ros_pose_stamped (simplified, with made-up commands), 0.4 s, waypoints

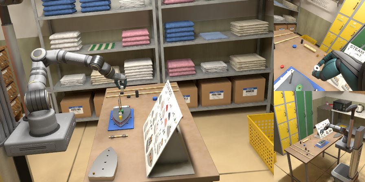R 456 214 204, 0 34 -94, 100 -2 0, 5, tips 13 26 104, 13 51 106, 6 38 52. Base. Camera 539 -1214 728, 0 93 -36, 100 -3 -9
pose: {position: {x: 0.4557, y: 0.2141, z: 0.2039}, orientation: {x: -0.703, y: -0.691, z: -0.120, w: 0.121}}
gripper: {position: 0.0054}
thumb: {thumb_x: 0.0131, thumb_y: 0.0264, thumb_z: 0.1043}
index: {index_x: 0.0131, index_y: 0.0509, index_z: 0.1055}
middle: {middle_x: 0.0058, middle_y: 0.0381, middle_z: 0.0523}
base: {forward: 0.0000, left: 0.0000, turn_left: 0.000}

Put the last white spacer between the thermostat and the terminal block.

pose: {position: {x: 0.4372, y: 0.2762, z: 0.1931}, orientation: {x: -0.707, y: -0.686, z: -0.123, w: 0.118}}
gripper: {position: 0.0000}
thumb: {thumb_x: 0.0136, thumb_y: 0.0372, thumb_z: 0.1014}
index: {index_x: 0.0145, index_y: 0.0402, index_z: 0.1022}
middle: {middle_x: 0.0058, middle_y: 0.0381, middle_z: 0.0522}
base: {forward: 0.0001, left: 0.0001, turn_left: 0.000}
